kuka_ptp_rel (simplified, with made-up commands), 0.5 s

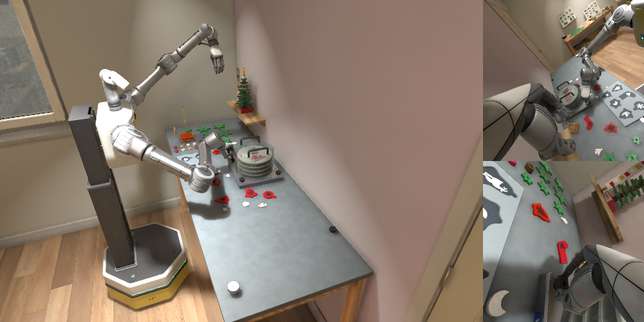R joints 51 42 -65 115 29 -65 22, 642 -65 859, 32 -21 -92, 56 83 1, 7, tips 17 42 132, 17 82 135, 7 48 68, -11 47 60. L joints 105 57 -56 48 125 -108 -54, 688 308 1319, 1 -1 -100, -4 100 -1, 38, tips 14 -24 134, 25 -78 136, 7 -78 136, -11 -78 131. Torso joints 693. Base. Camera 182 -1620 1845, 27 81 -52, 94 -34 -3

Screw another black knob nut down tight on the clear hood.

R: PTP_REL {A1 -1.13, A2 1.92, A3 0.21, A4 1.99, A5 -0.10, A6 1.29, A7 -1.00}
R: GRIP(0.0)
R: SET_thumb({thumb_x -0.8, thumb_y 0.9, thumb_z -0.3})
R: SET_index({index_x -0.5, index_y 0.8, index_z 0.9})
L: PTP_REL {A1 0.00, A2 0.04, A3 0.01, A4 0.09, A5 0.02, A6 0.02, A7 0.05}
L: GRIP(38.0)
